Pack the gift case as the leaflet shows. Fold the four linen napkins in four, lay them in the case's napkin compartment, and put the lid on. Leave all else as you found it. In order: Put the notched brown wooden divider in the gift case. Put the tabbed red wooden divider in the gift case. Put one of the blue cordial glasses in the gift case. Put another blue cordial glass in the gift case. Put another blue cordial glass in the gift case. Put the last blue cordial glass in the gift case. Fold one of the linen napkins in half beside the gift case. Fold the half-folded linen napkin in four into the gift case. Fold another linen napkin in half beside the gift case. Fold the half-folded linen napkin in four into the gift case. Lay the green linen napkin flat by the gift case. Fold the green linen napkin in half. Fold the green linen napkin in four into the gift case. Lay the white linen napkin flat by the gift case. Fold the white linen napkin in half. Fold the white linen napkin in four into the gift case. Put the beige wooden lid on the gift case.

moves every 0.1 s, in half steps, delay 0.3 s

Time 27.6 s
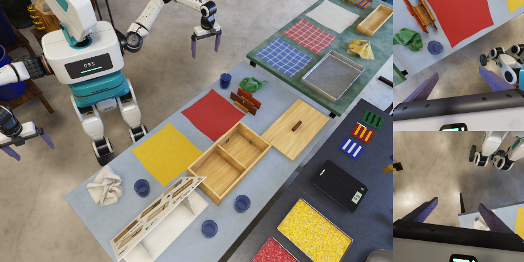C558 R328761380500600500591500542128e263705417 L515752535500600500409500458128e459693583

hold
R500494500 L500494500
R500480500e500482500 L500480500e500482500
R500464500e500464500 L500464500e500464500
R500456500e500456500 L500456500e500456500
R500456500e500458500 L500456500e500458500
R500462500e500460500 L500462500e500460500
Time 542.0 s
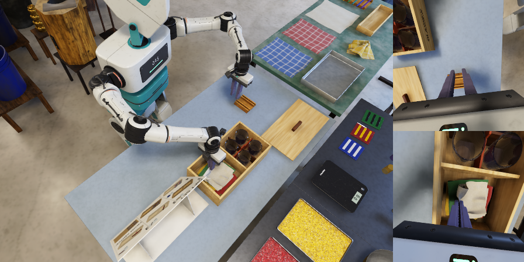C558 R521795380506600494570491429003e448701373 L555770475500600500428501570022e542710549

R500500500
hold
hold
hold
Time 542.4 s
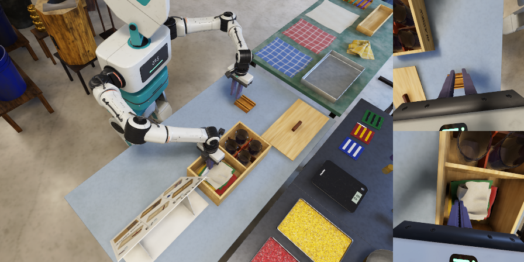C558 R520796381505600495570493429003e448701373 L555770475500600500428501570022e542710549

hold
hold
hold
hold
R500500500500500500519
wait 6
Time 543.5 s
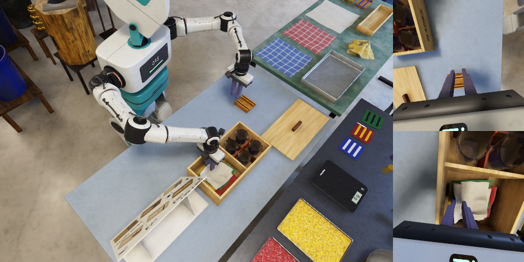C558 R520796381505600495570493429022e448701373 L555770475500600500428501570022e542710549

hold
R498494502502500502500
R497488506
R495482507502498504500
R491478509505498506500
R493474507505500506500
R496470502504500504500
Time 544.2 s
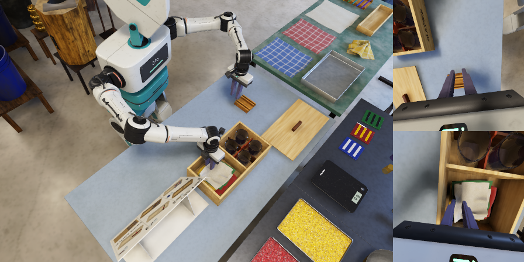C558 R520793382504600496571495429022e448700373 L555770475500600500428501570022e542710549

R500468502504500504500
R498468502
R498468500
R500468500
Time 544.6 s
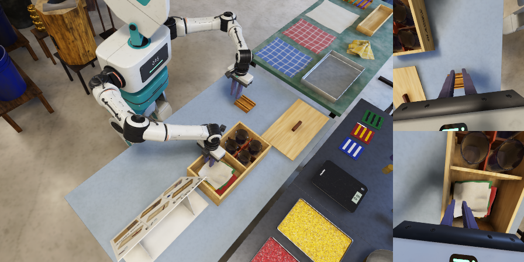C558 R519787383501600500571500429022e447698373 L555770475500600500428501570022e542710549

R500468500
R500468500
R500468500
R500468500
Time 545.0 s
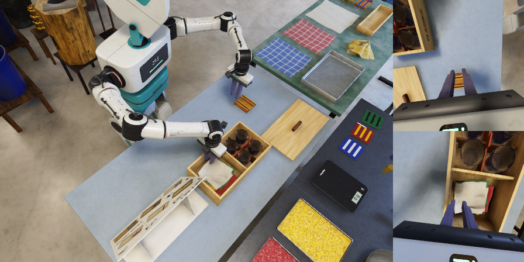C558 R519780384500600500571500429022e446695373 L555770475500600500428501570022e542710549

R500472500
R500476500
R502482500
R500486500
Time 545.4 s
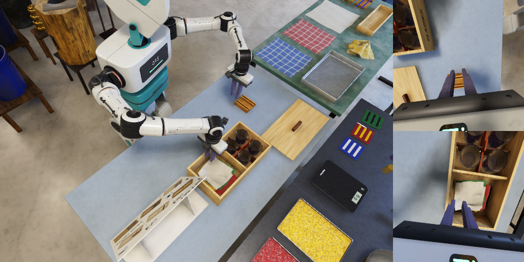C558 R518773383500600500571500429022e445692373 L555770475500600500428501570022e542710549

hold
hold
hold
hold
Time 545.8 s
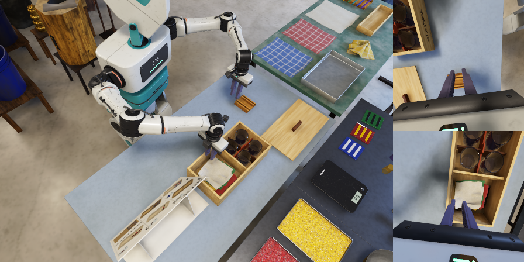C558 R519770384500600500571500429022e445691374 L555770475500600500428501570022e542710549

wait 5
R498500502500496500540 L504500500500496500540
R495500507500490500540 L508500499498494502540
R493498511498486502540 L512500499496492502540
R491498513498482502540 L516500498496490500540
R490498515498478500540e496490500 L518500498496488500540
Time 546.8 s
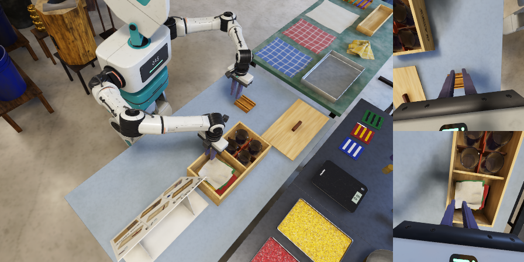C558 R518770384500600500572500431022e445691373 L556770475500600499427500568022e542710549

R488500515498476500528e494488501 L520500498496486502540
R486500518498476502500 L520500498494486503540
R486500518498476502500 L522500498494486503540
R488498515498476502500 L522500498494486503540
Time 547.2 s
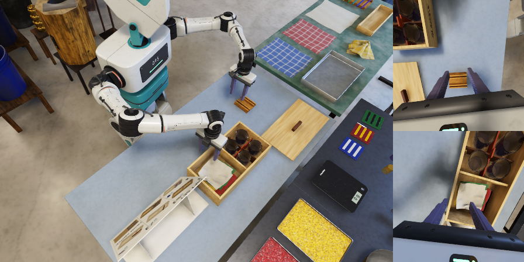C558 R516770387499600498582500442089e444689374 L559770474499600496422501562062e542711549

R488498515498476500500 L520500496496486500521
R486498516498476500500 L520500498496486500500
R486498516496476502500 L520500498494486503500
R488500517496476502500 L522500498494486503500
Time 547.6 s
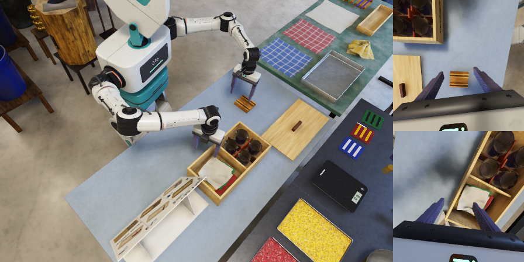C558 R513770390498600496591500458090e443688373 L564770474498600492416502553102e542712550

R490500517498476502500 L522500498494486501500
R489500513498476500500 L520498496496486500500
R491502511496476500500 L520498498496486502500
R493504511494476499500 L520500496494486503500
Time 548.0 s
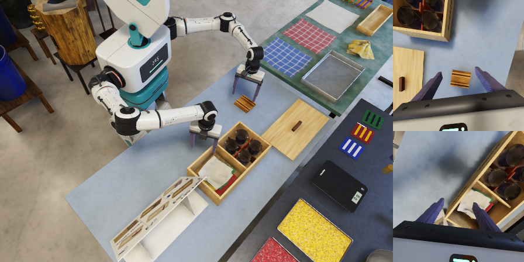C558 R510770394499600494597500476090e442687373 L569770473497599488410503544104e542712551

R495504511494476499500 L522502498494486503500
R497502508494478497500 L522500498494486501500
R497504506494478497500 L522500498496486500500
R497504506494476499500 L522500498496486502500
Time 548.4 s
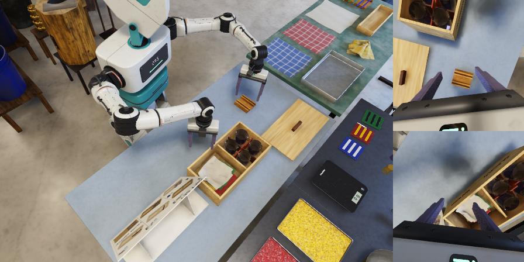C558 R508770397501600490600499494090e441687373 L573770473497599484406503534104e542713550

R497504506494476499500 L520500496494488503500
R499504508494476497500e498492502 L522498498494486501500
R497504508494478497500 L522498500496486500500
R497504506492478497500 L522500498496486502500
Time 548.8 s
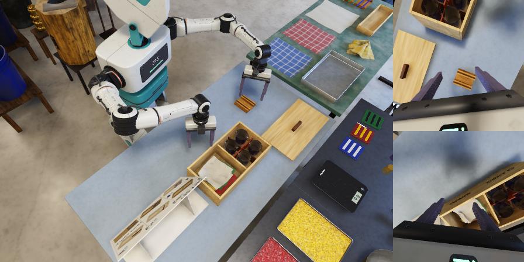C558 R508771398505599486599497512090e440686373 L578770472497598480403502524104e542714550

R497506506492476499500 L522500496494486503500
R497504508494476499500 L522500496494486501500
R497504508494478497500 L520500498494486501500
R497504508494478497500 L520500498496486502500
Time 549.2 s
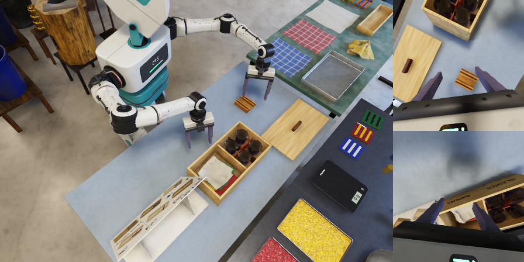C558 R507772400510598481595496530090e440685373 L582770472498597477401501513104e542714550

R497504506494476499500 L522502498496486502500
R497504506494476499500 L522502496494488501500
R497504508494478497500 L520502498494488499500
R499502506496486498500
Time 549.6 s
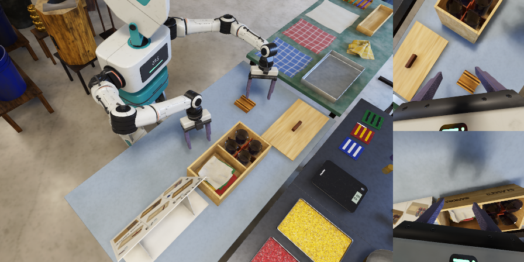C558 R506773402515596479589496546090e439685372 L587770471499596473400500503104e542715549

R500500502 L504500500
L500500500500498500500e500492502
L500500500
hold
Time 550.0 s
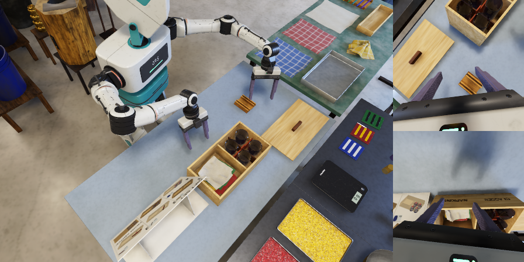C558 R506773403520595477582497558090e438685372 L590770471501595470400500496104e542715549

hold
R498502504498490498500 L508502497498496498500
R497504508494480497500 L518502496496490498500
R497504508492478497500 L522502498494486499500
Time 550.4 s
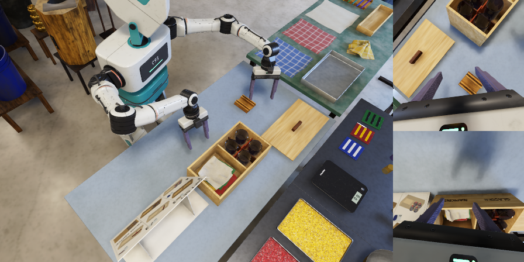C558 R506773403519595477582497558090e439684372 L590770471502595470400500495104e542714550

R499504508494478497500 L520504498494486499500
R499504508494476499500 L520504498496486496500
R497506508494476499500 L520504498496486496500
R499508508495478494500 L522504498494486497500
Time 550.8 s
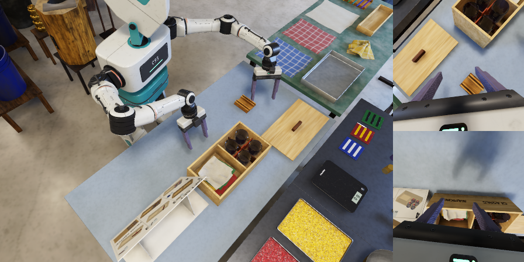C558 R506774404524594476573498568090e438684372 L594771470505594467401501487104e542715550

R499510510497478492500e485500493 L522506500494486499500
R501510512497478490500 L520504498496486498500
R501510512497478490500 L520504496496486496500
R501512510499478490500 L520504496494486497500
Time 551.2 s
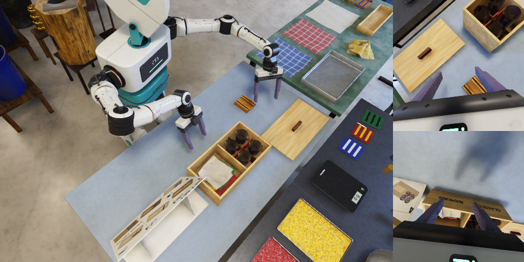C558 R505776406532592478560499580090e436685370 L598772470511593464403502477104e542716551

R501512510499476490500 L520504498494486499500
R501512512499476490500 L522504498494486499500
R501512512499478490500 L520504498496486496500
R501512512497478490500 L520504498496486496500
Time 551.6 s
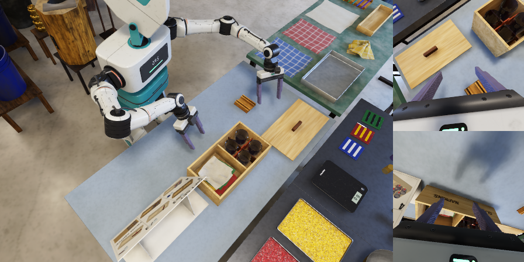C558 R506778409542589482545497589090e433687368 L603773469516591462406503467104e542718551

R499512512497478490500 L520504498496486496500
R499512512499478490500 L522504498494486499500
R499512512499478490500 L520504498494486499500e500500500
R501512510497478490500 L520504498494486497500e502496500
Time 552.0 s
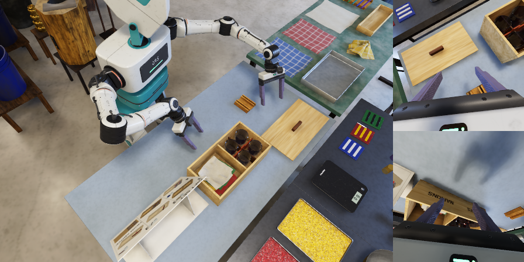C558 R506780411551585489528496596090e429691365 L607774469522589461410503457104e542718551

R499512512497478492500e478528486 L520504500496488496500
R499512512499478490500e470540483 L520504500496488496500
R501512512499478490500e468546481 L522504498494486497500
R499510512499478490500e466546483 L520504498494486499500
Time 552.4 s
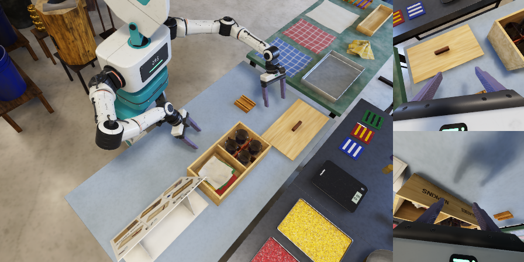C558 R506783414558581497511496599090e425696362 L612775469528587459415502447104e542719551

R499512512499478490500e467544487 L520504500496486498500
R499512512497476490500e467542489 L520504498496486496500
R499512512497478490500e469540491 L520504498494486497500
R499510512499480490500e473530495 L518504498496488498500
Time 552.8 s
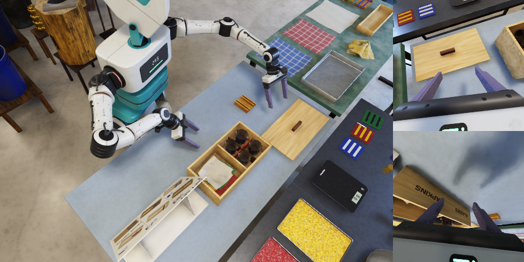C558 R506786417564577506494496600090e418706359 L616776468533585459421501439104e542719550

R499508510499482492500e480522498 L516504500496490498500
R499506506499488494500e484516498 L512502499496492498500
R498504504500492496500 L508502499498494498500
Re496506498 L504500500
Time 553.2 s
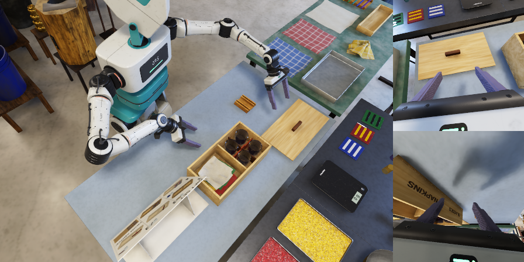C558 R505788419567572516478499598090e412712357 L620776468539583460427500431104e542720549

hold
hold
L500500500
hold
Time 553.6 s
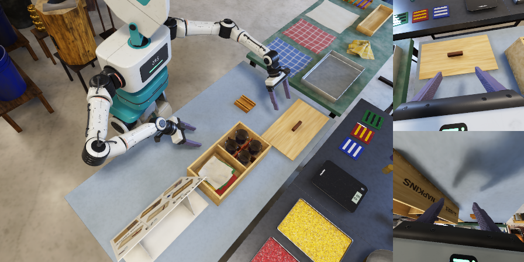C558 R505789420568571519473500596090e410714357 L622777468541582460430500429104e542721549

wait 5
L500500504
B500500498
R498500498 L501500506500498500500 B500500496
R496500496 L501500506 B500500494
R495500494500502500500 L501500510500498500500 B500500492
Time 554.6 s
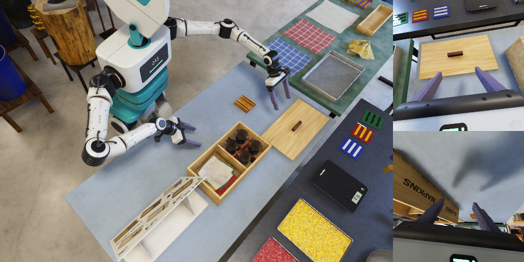C558 R505789420568571519473500596090e410714357 L622777468541582460430500429104e542721549

R498500496 L502500516 B500500491
R498500496 L504500522500498500500 B500500489
R496500496500502500500 L505500526500496500500 B500500488
R496500496 L503500528500496500500 B500500486
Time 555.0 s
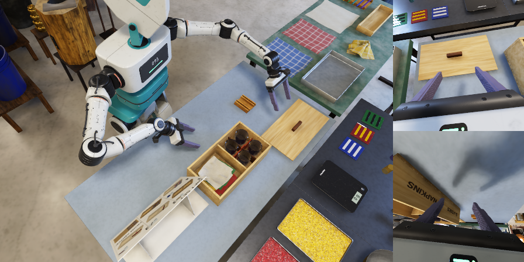C558 R503789417568571517476500597090e406714357 L622777466541582459429500429104e543721548

R498500496 L504498534500494500500 B500500485
R498500496 L506500538500494500500 B500500484
R496500496500502500500 L506500542500494500500 B500500483
R496500496 L505500544500494500500 B500500481
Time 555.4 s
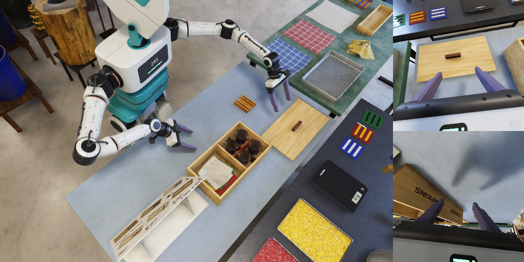C558 R499789414569571514481500598090e399714358 L621777464540582459428500430104e545721548

L505500546500494500500 B500500480
R498500498 L507502550500492502500 B500500479
R498500498500502500500 L508502555500492502500e490490539 B500500479
R496500498 L508500557500492500500 B500500478
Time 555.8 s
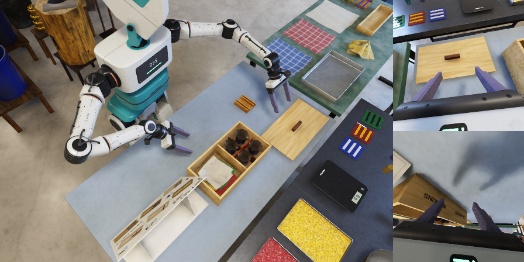C558 R494789409570571509487500599090e390714360 L621777463540582459428500431104e546721548

L508498559500492500500 B500500477
R498500498 L508500559500492500500 B500500476
L508500561500490500500 B500500476
R498500498 L509500563500490500500 B500500476
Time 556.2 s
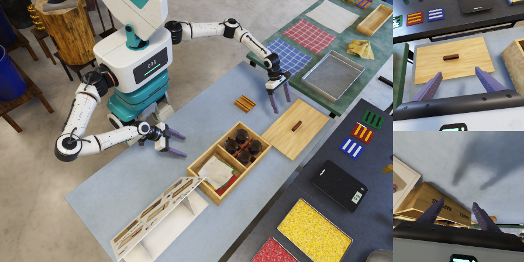C558 R488789404570571504494500600090e381714362 L621777462539582458428500431104e548719549

L511500565500490500500 B500500476
L511500565500492500500 B500500476
L509500565500492500500 B500500476
L509500567500490500500 B500500476
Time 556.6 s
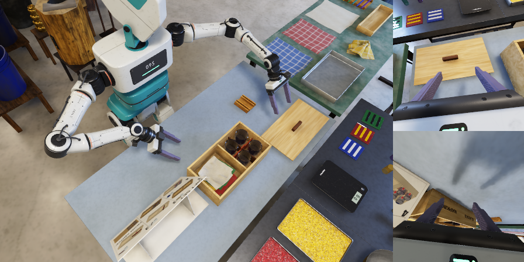C558 R481789399571571499502500600090e371714366 L621777461539582458427500431104e549719549

L509500567500490500500 B500500476
L511500565502490500500 B500500477
R502500500 L509500563502490502500 B500500478
L509502563500490502500 B500500478
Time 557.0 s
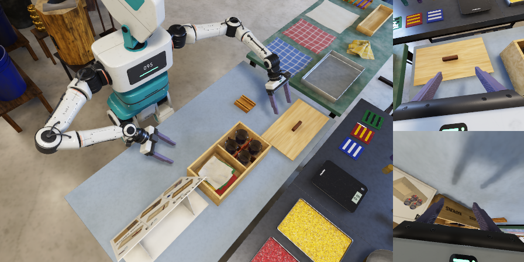C558 R474789395570571494509500600090e361714370 L621777461540582458427500431104e550717550

R502500502 L509502563500492500500 B500500479
R502500502 L508500559500492500500 B500500480
R504500502 L508500557500492500500 B500500481
R504502502500498500500 L508500555500492500500 B500500482
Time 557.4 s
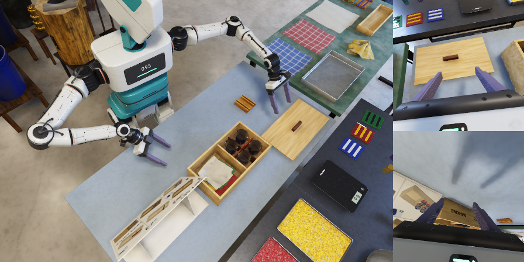C558 R467789392570571489516500599090e354714374 L621777461539582458428500431104e550716550

L508500554500492500500 B500500484
R502500502 L507500550500492500500 B500500485
R504500502 L507502546500494500500 B500500486
R504500502 L506502542500494500500 B500500487
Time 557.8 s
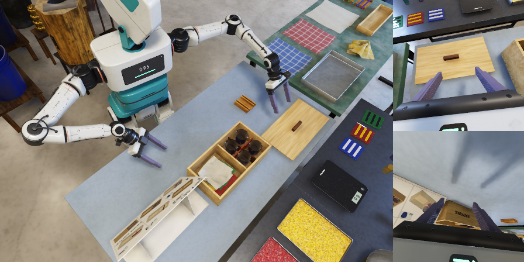C558 R462789390569571486521500598090e348714378 L621777462540582459428500431104e549714550

R504500502500498500500 L506500538500494500500 B500500489
R506500501 L504500534500494500500 B500500491
R506500501500498500500 L503500532 B500500493
R506500501 L505500528500496502500 B500500494
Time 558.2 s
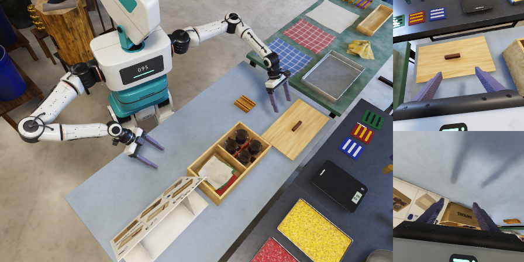C558 R459789389568571483524500597090e345714381 L621777464540582459428500430104e548712551

R504500502 L504500522 B500500495
R504500502500498500500 L504500516500498500500
R506500501 L501500514
R506500501 L501500512500498500500
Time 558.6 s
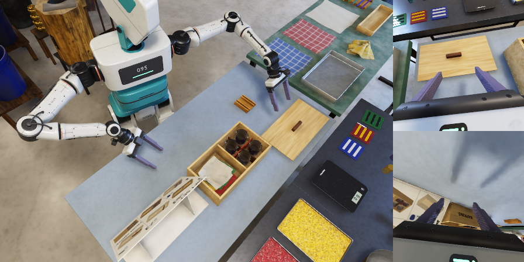C558 R458789389568571482525500597090e344714382 L622777466540582459429499429104e547711552

R504500502 L501500508
R502500502500498500500 L500500504
hold
hold
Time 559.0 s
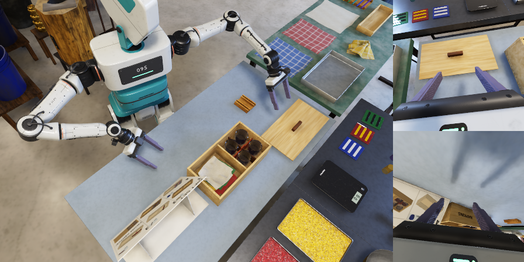C558 R459789389569571483524500597090e345714381 L622777469541582460430499429104e547711553

hold
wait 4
L506504495
L511508491
L515514486
